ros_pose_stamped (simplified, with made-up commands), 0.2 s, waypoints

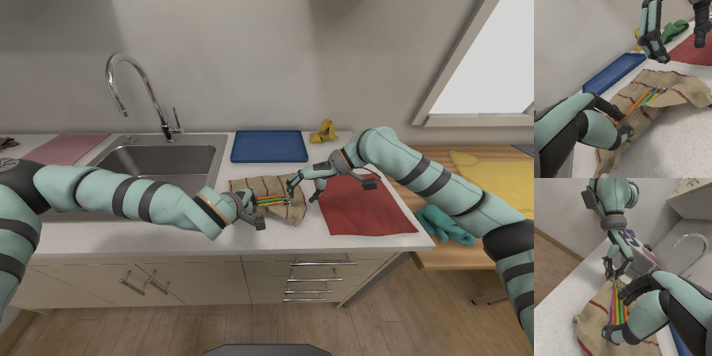R 468 -94 1002, -13 23 -97, 19 96 20, 41, tips 12 12 104, 18 66 105, 4 67 105. L 450 38 959, 12 -24 -96, -99 6 -13, 0, tips 15 -41 101, 19 -48 106, 4 -32 102. Base. Head 0 35. Camera 154 -1 1363, 73 0 -68, 0 -100 0
right_pose: {position: {x: 0.4681, y: -0.0940, z: 1.0023}, orientation: {x: -0.087, y: -0.987, z: -0.109, w: 0.073}}
right_gripper: {position: 0.0414}
right_thumb: {thumb_x: 0.0122, thumb_y: 0.0125, thumb_z: 0.1043}
right_index: {index_x: 0.0179, index_y: 0.0663, index_z: 0.1050}
right_middle: {middle_x: 0.0037, middle_y: 0.0666, middle_z: 0.1050}
left_pose: {position: {x: 0.4501, y: 0.0379, z: 0.9593}, orientation: {x: 0.675, y: -0.726, z: 0.128, w: 0.039}}
left_gripper: {position: 0.0000}
left_thumb: {thumb_x: 0.0150, thumb_y: -0.0413, thumb_z: 0.1014}
left_index: {index_x: 0.0189, index_y: -0.0484, index_z: 0.1055}
left_middle: {middle_x: 0.0040, middle_y: -0.0324, middle_z: 0.1017}
base: {forward: 0.0000, left: 0.0000, turn_left: 0.000}
head: {pan: 0.000, tilt: 0.611}

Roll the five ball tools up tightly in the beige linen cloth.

right_pose: {position: {x: 0.4664, y: -0.0921, z: 1.0029}, orientation: {x: -0.130, y: -0.982, z: -0.117, w: 0.074}}
right_gripper: {position: 0.0415}
right_thumb: {thumb_x: 0.0124, thumb_y: 0.0128, thumb_z: 0.1043}
right_index: {index_x: 0.0178, index_y: 0.0661, index_z: 0.1051}
right_middle: {middle_x: 0.0037, middle_y: 0.0661, middle_z: 0.1050}
left_pose: {position: {x: 0.4495, y: 0.0381, z: 0.9589}, orientation: {x: 0.675, y: -0.725, z: 0.128, w: 0.039}}
left_thumb: {thumb_x: 0.0168, thumb_y: -0.0618, thumb_z: 0.0893}
left_index: {index_x: 0.0159, index_y: -0.0269, index_z: 0.0950}
left_middle: {middle_x: 0.0048, middle_y: -0.0291, middle_z: 0.0996}
base: {forward: -0.0001, left: -0.0001, turn_left: 0.000}
